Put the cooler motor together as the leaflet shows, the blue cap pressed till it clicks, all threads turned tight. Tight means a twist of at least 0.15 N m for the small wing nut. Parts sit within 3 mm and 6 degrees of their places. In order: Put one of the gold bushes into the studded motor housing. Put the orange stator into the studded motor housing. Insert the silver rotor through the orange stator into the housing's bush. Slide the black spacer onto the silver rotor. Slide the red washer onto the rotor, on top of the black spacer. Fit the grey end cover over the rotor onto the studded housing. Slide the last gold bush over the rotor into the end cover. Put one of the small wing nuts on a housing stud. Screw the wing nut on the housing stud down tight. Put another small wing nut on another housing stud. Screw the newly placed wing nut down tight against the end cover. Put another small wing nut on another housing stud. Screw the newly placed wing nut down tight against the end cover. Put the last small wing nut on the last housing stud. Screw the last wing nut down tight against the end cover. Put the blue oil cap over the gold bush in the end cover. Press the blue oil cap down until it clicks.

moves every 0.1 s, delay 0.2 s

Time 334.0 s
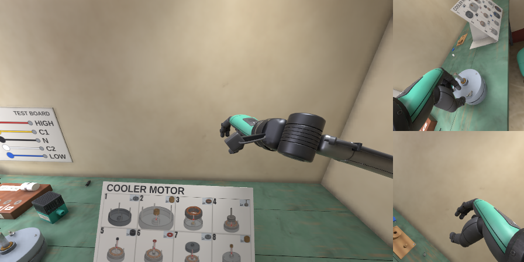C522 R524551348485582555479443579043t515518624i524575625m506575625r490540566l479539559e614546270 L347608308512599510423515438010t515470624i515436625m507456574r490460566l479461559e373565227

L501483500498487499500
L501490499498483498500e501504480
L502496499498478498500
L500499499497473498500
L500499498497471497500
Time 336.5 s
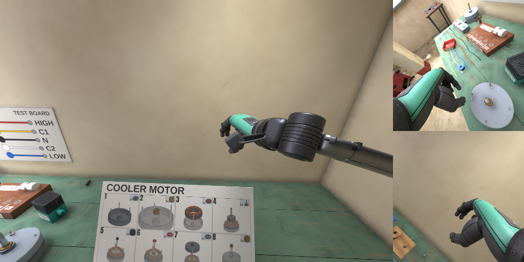C522 R524551348485582555479443579043t515518624i524575625m506575625r490540566l479539559e614546270 L349599305512599511599488495010t515470624i515436625m507456574r490460566l479461559e372560213

hold
L500499500
L500499500500500500500
hold
L500503500
L501507500
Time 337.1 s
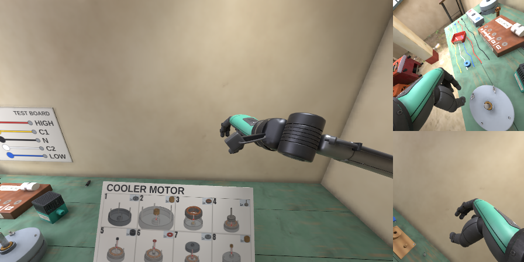C522 R524551348485582555479443579043t515518624i524575625m506575625r490540566l479539559e614546270 L349599304512599510599487511010t515470624i515436625m507456574r490460566l479461559e371554217

L501513500
L500520500
L500521499
L500516499
L500509500
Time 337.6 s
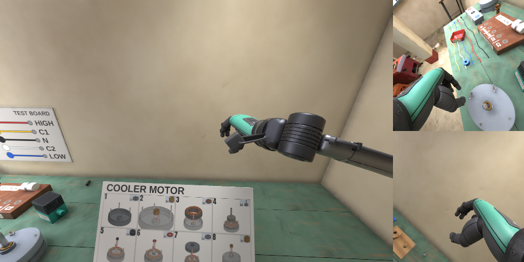C522 R524551348485582555479443579043t515518624i524575625m506575625r490540566l479539559e614546270 L349605305512599510599487511010t515470624i515436625m507456574r490460566l479461559e371555216

L500503500
hold
hold
hold
L500503501
L501507502
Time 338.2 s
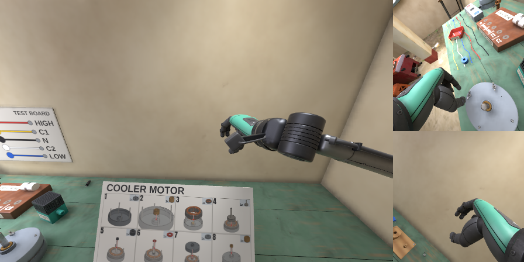C522 R524551348485582555479443579043t515518624i524575625m506575625r490540566l479539559e614546270 L349610304512599510599487511010t515470624i515436625m507456574r490460566l479461559e371555216

L501511503
L501514504
L501514503
L501512502
L501508501
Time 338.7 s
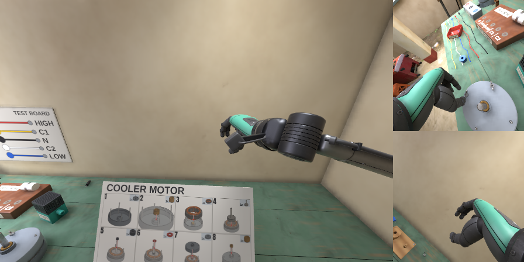C522 R524551348485582555479443579043t515518624i524575625m506575625r490540566l479539559e614546270 L349614306512599510599487511010t515470624i515436625m507456574r490460566l479461559e370552218

L501505501
hold
hold
hold
Lt500495500i501505500
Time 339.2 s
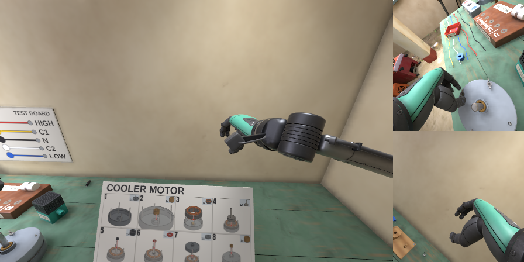C522 R524551348485582555479443579043t515518624i524575625m506575625r490540566l479539559e614546270 L350618307512599510599487511010t515470624i515436625m507456574r490460566l479461559e370549221

hold
Lt500495500i501505500
Lt500496498i500504498m499500499
Lt501489496i501509496m500500497r500499498l500500498
Lt501485495i502512495r500500497l500500497
Lt500489496i501508497m500500497
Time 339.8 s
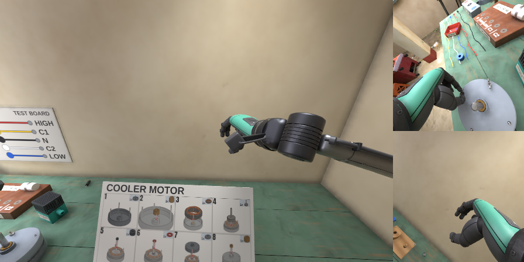C522 R524551348485582555479443579043t515518624i524575625m506575625r490540566l479539559e614546270 L350618307512599510599487511003t515467625i516442625m506456574r490460566l479461559e370549221

Lt499497499i500502500m500500497r500500497l501500497
Lt499498500m500500497r500500497
Li500502500m500500497l501499498
Lt499496499i501504499m500500497r499500497l500500498
Lt499494498i501505498m500500497l500500498
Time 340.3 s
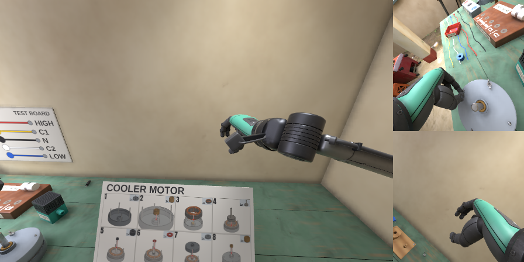C522 R524551348485582555479443579043t515518624i524575625m506575625r490540566l479539559e614546270 L350618307512599510599487511000t517460622i517447623m507456569r491460561l479461555e370549221

L500501499m500500497r500499497l500500498
Lm500500497r500499498l500499498
Lm500500497
Lm500499498r500499499l500499499
L500501500501504500500t499496499l500499499
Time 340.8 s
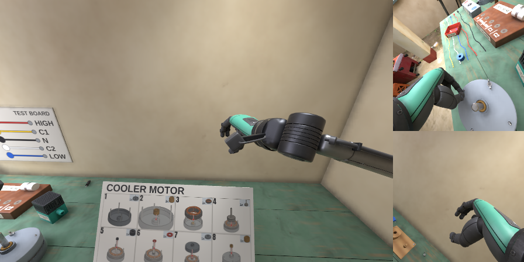C522 R524551348485582555479443579043t515518624i524575625m506575625r490540566l479539559e614546270 L350618307512599511599487511000t517459622i517448623m507456565r490459557l479460552e370549220

L500501500501509501500i501504499r500498499e501515489
L501501500502518502500
L501501500503529503500i500503499
L500501500505537503500t498498499i500503499r499499500e512536467
L500501500505540504500t498499500i500502500
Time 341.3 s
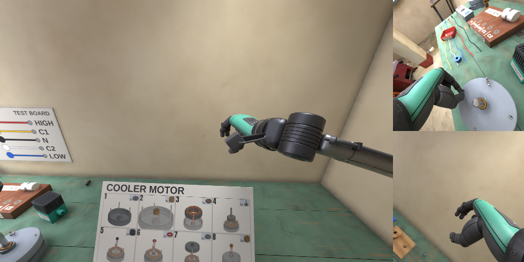C522 R524551348485582555479443579043t515518624i524575625m506575625r490540566l479539559e614546270 L350618307512599510599488497000t517459623i517447624m507455563r490458556l478459551e371555216

L500501500505541505500t498500500m500501501r500500501l500500501
L500502500505542505500i500501499m500501502l500500502
L500502500506543504500t498501501i500501500m500501503r500501502l501501502
L500502500506543504500t498502501i500499500m500500503r500501503l501501502
L500502500505542504500m500500503r500501503l501501503
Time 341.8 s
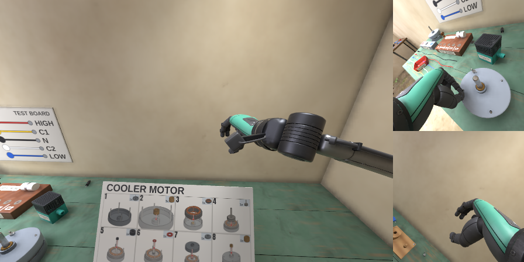C522 R524551348485582555479443579043t515518624i524575625m506575625r490540566l479539559e614546270 L350618307512599510573498431000t518459623i516446624m507456564r490457557l478459552e376569201

L500502501505542504500t497503501m500500503r500501503
L500502501506542504500m500501503l500500502
L500502501506542504500t497504501i500500501m500501503r500501502l500500502
L500502501505543504500r500501502
L501503501505543504500m500500502l500501502e489486534
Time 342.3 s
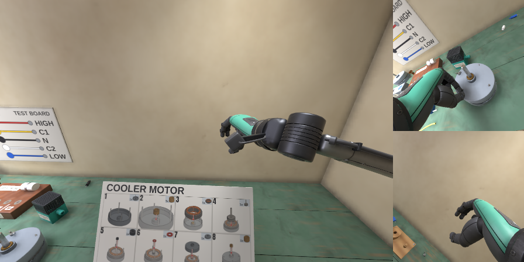C522 R524551348485582555479443579043t515518624i524575625m506575625r490540566l479539559e614546270 L350618307512599510504510401000t518459623i516444625m507456569r490459561l479460555e377570202

L500503500505539503500r500500502
L499502499504532503500m500500502
L499502499503527503500i500502499
L498502499503527503500l501500501
L499502499503529503500
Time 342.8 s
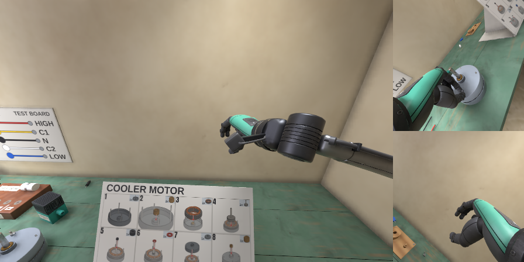C522 R524551348485582555479443579043t515518624i524575625m506575625r490540566l479539559e614546270 L350618308512599511437516424000t520460623i516442626m507457572r490460564l478461558e372565218

L500501500503530503500t495504501i500501499r500500501
L500501500502525503500
L500500500501517502500
L500500500500509501500t495502501i501504500
Lt495500500i501506499r500500499l500500499
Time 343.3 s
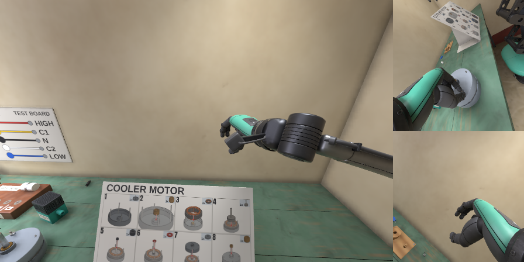C522 R524551348485582555479443579043t515518624i524575625m506575625r490540566l479539559e614546270 L350618308511599511408515463000t520460623i516441626m507457573r490460565l479461559e375569236

L500501500500501500500m500500499r500500498
Li501504499m500500498l500499498
Lt495502500i501502499
Li500501499
Lm499500501l500500501
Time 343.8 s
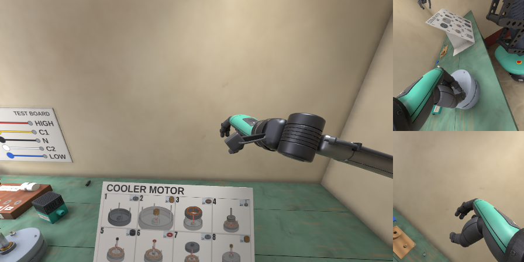C522 R524551348485582555479443579043t515518624i524575625m506575625r490540566l479539559e614546270 L350618308512599510405514471000t520460624i516442626m507457572r490460564l479461558e376569240

Li500503500r500500501
L499501499500495500500t495500500i501505499
L499501499499488499500t495499500m500500499r500500499l500500499
L499501499498483498500t496500501
L499501500498482498500i500503499
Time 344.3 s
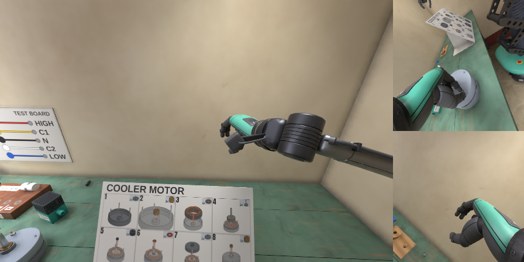C522 R524551348485582555479443579043t515518624i524575625m506575625r490540566l479539559e614546270 L350618308511599511406514468000t520460623i516442626m506457572r490460564l479460558e376569238

L499501500498483498500t496502500
L499501500498484498500t497502500r500500501l501500501
L500501500499489499500t497503501i500501500m500500501
L500501500500495500500t498506501i500497500m500500502r500500502
Lt498509501i499494500m500500502r500500502l500500502
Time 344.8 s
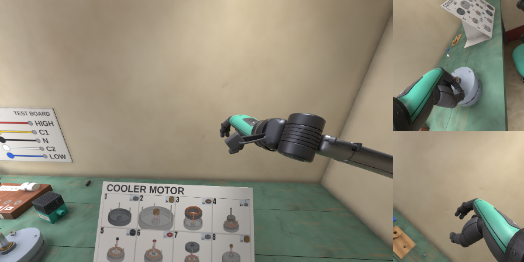C522 R524551348485582555479443579043t515518624i524575625m506575625r490540566l479539559e614546270 L350618308512599510421515441000t517460623i516443625m506457571r490460563l479460557e373567227

Lt499509501i499493500m500500502
Lt499507500r500500502
Lt500503500m500500501l500501501
Lt500501500i500499500
L500499500
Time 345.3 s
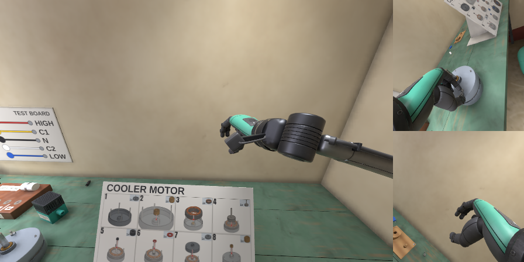C522 R524551348485582555479443579043t515518624i524575625m506575625r490540566l479539559e615546270 L350619307511599510423515437008t515470625i515437625m506457574r490460566l479460559e373567224

L500497500
L499493499
L498488500
L496484501
L495483501
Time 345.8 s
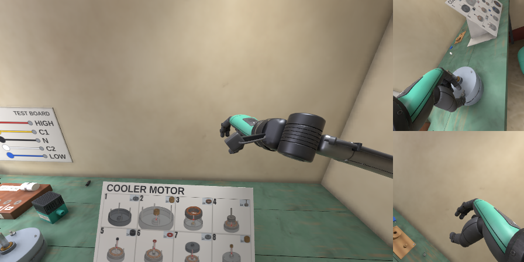C522 R524551348485582555479443579043t515518624i524575625m506575625r490540566l479539559e614546270 L350617307511599511424515437009t515471625i515437625m506456574r490460566l479461560e373566224

L495484501
L497489501
hold
hold
L500500500
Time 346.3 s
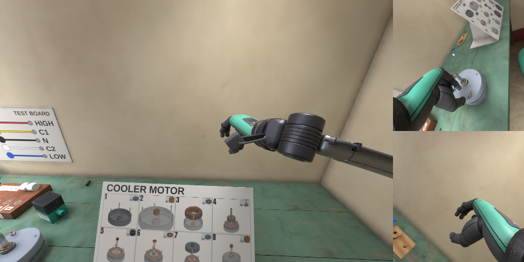C522 R524551348485582555479443579043t515518624i524575625m506575625r490540566l479539559e614546270 L348609308511599511423515437009t515471625i515437625m506456574r490460566l479461560e372564226

Rt500499501i499502501m500499500
Rt500492501i498510502m499489494
Rt500482501i495517501m499473476
Rt501476499i495524498m500471463
Rt500479498i494520497m501483460
Rt500487497
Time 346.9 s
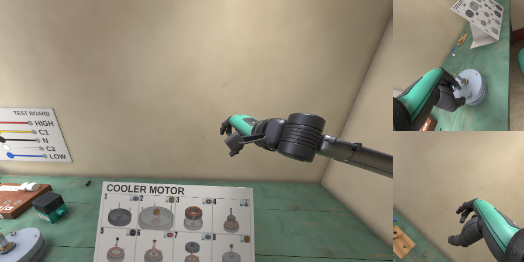C522 R524551348485582555479443579052t515505626i520589627m505554609r490540566l479539559e614546270 L348609308511599511423515437009t515471625i515437625m506456574r490460566l479461560e372564226

hold
Rm500500496
Rt500503501
R502503502500498499500t500511502i499495502 L500496500
R506509506499495498500t500515501i499489501 L500490500
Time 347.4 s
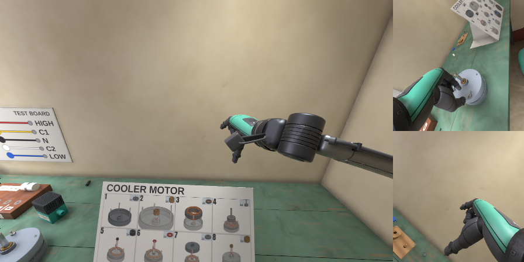C522 R524551348485582555479443579072t515488623i516605624m506544575r490540566l479539559e614546270 L348609308511599511423515437009t515471625i515437625m506456574r490460566l479461560e372564226

R512519514497489496500t501513498i500488501 L501479501500499500500
R519528522496483493500t500509494i500489497 L503468502
R523533525496480492500t500509488i500489489 L508465505502496499500
R522532524496480493500t501510485i501487483 L514468508503492499500e499497485
R521531524496480493500t501510488i501489486 L517472511504489499500
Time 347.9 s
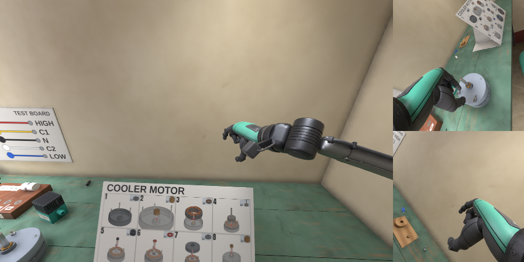C522 R530561354482586548459449576045t515507621i515589624m506544574r490540566l479539559e617547265 L349599309511599511425516436009t515471625i515437625m506456574r490460566l479461560e372560225

R521532525496480493500t501512493i501490493 L514474516506484498500
R521534526496480492500t500510498i501490499 L513475521508480497500
R521536526496478492500t501504499i501495500 L507474526509477497500
R519538524496476491500i500495500 L500474529510475498500
R508540515496475491500t500499500i500497500 L503480528510474498500
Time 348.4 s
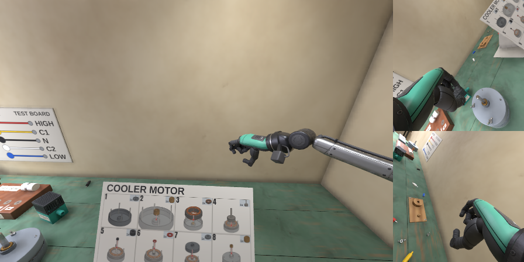C522 R542579367479592533428463559018t517524607i517570608m506544574r490540566l479539559e616550267 L356584318510596524446526420009t515471625i515437625m506456574r490460566l479461560e372565218

R495541503496475491500t499500500 L513489524510475497500
R484542493496476491500t500504500e476510524 L527500518510477497500
R476543486495476490500t500501500i500498499 L541508513510478498500
R473543482495476490500i500500499 L549513510509478498500
R472543481495476490500t500499500i500499500 L552514509509479498500
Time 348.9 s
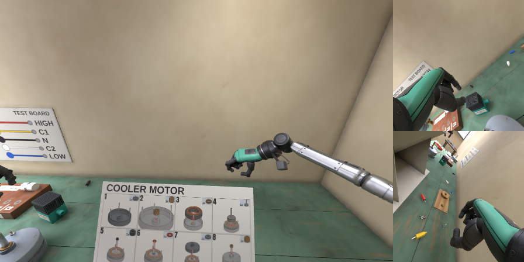C522 R541602369483597515404480522015t517525606i517567608m506544574r490540566l479539559e604557281 L364578331499590543487542410009t515471625i515437625m506456574r490460566l479461560e375572213

R473542483495477491500t500503499i500497499m500500499r500500499l500500499 L551514509508480498500
R474540484496478491500t501506498i501495498m500500497r500500497l500500497 L547512509508481498500
R479533486497483493500t500501500i500501500m500500499r500500499l500500499 L536509508507484498500
R486521491498489495500t500500501m500500502r500500501l500500502 L524505505505489499500
R493510495499494497500m500500502l500500502 L513502502503494500500
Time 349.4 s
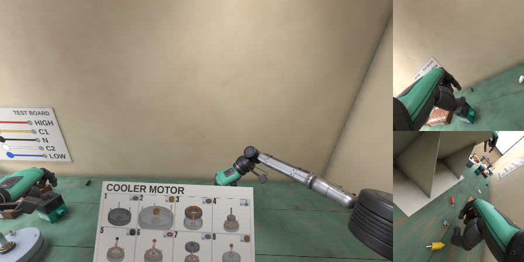C522 R527624359497600502402497480010t517528605i518563606m506543572r490540564l479539557e587564292 L390585336485584553521555419009t515471625i515437625m506456574r490460566l479461560e383586211

L504501500501498500500
R500500499
Re500496501
hold
L500499500
